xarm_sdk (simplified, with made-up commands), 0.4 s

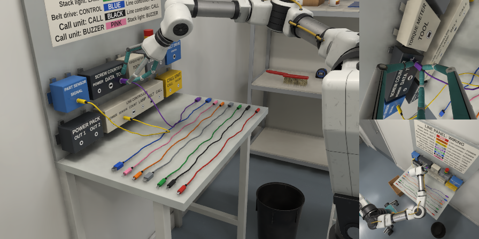R 798 -104 213, 72 10 -69, -70 6 -71, 24, tips 0 -24 199, 9 12 198, -8 14 198. Base. Camera -56 759 584, 54 -73 -41, -81 -58 -4
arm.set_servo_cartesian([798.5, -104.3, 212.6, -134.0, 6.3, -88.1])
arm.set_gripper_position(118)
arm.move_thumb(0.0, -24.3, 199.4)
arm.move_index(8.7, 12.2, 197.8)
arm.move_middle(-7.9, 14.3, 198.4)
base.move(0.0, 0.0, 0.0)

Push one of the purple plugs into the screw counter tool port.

arm.set_servo_cartesian([797.4, -103.5, 207.5, -133.0, 6.4, -88.1])
arm.set_gripper_position(106)
arm.move_thumb(0.0, -19.3, 199.4)
arm.move_index(14.8, 8.6, 199.8)
arm.move_middle(-13.9, 7.7, 199.4)
base.move(0.2, 0.0, 0.0)
